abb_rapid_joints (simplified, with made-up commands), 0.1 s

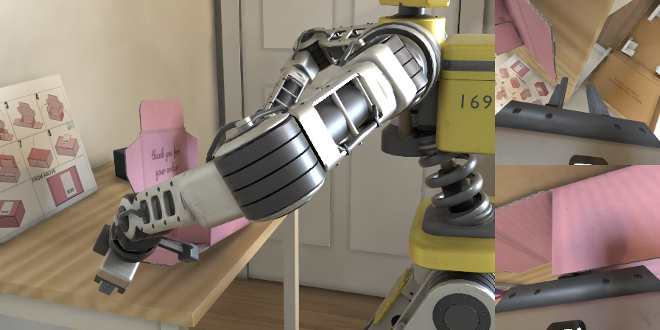R joints 84 37 -122 113 27 -53 110, 463 -113 23, 57 16 -81, -1 98 18, 3. L joints 54 80 -84 113 69 -21 50, 450 287 65, 58 -41 -71, -1 86 -51, 36. Torso joints 384. Base. Camera -73 1049 510, 34 -90 -29, -94 -35 -3
T_ROB_R: MoveAbsJ [84.0,37.0,-121.8,112.9,26.6,-53.2,109.8], v10, fine, tool0;
T_ROB_R: g_MoveTo 2.6;
T_ROB_L: MoveAbsJ [53.8,79.8,-83.8,112.8,68.6,-20.7,49.9], v10, fine, tool0;
T_ROB_L: g_MoveTo 36.0;
Set_torso [383.5];
Set_base [0.0,0.0,0.0];

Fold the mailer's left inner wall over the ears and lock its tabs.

T_ROB_R: MoveAbsJ [82.5,40.1,-120.6,113.2,23.8,-48.8,111.1], v150, fine, tool0;
T_ROB_R: g_MoveTo 0.0;
T_ROB_L: MoveAbsJ [51.0,76.7,-83.1,112.3,62.1,-18.9,56.6], v150, fine, tool0;
Set_base [-0.1,0.0,0.0];
